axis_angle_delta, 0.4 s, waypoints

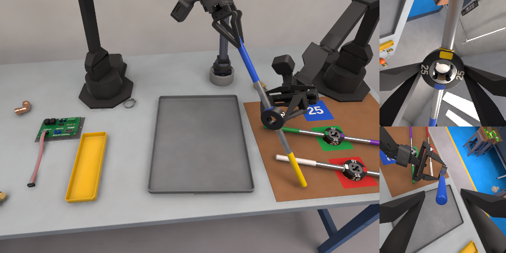R 313 -20 349, 46 43 -78, 89 -29 36, 57. L 405 80 189, 78 -63 4, 50 66 55, 59. Camera 839 -132 647, -67 -1 -75, 2 100 -2

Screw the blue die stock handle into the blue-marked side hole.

right position: -2.5 -2.5 4.2; rotation: -0.17 -0.12 0.98 0.2; gripper: 6.5
left position: 0.0 0.0 0.0; rotation: -0.85 0.43 -0.31 0.1; gripper: 4.9
